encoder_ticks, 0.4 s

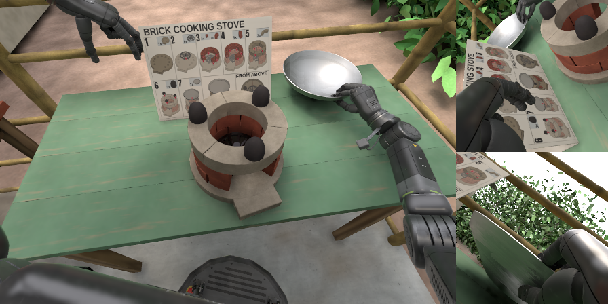R joints 47 23 -19 43 -46 45 71, 715 -229 860, 69 49 -53, 38 38 84, 0, tips 17 39 124, 21 51 126, 5 50 124, -12 49 120, -27 49 109. L joints 106 61 -87 68 122 -86 -58, 520 384 1058, 0 0 -100, -37 93 0, 85, tips 15 4 125, 24 -96 126, 6 -96 125, -10 -40 66, -21 -39 60. Torso joints 262. Base. Head 11 52. Camera 100 16 1340, 55 12 -82, 20 -98 -1
2582,2304,1833,2534,1519,2556,2852,0,17,39,124,21,51,126,5,50,124,-12,49,120,-27,49,109,3256,2745,1054,2822,3440,1073,1385,85,15,4,125,24,-96,126,6,-96,125,-10,-40,66,-21,-39,60,262,0,0,2048,2178,2634

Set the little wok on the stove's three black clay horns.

2533,2439,1798,2789,1529,2529,3026,0,20,75,103,18,28,114,5,45,121,-12,49,121,-27,48,109,3256,2746,1054,2823,3440,1073,1385,85,15,4,124,24,-97,126,6,-96,125,-10,-40,65,-21,-39,60,263,0,0,2048,2178,2634
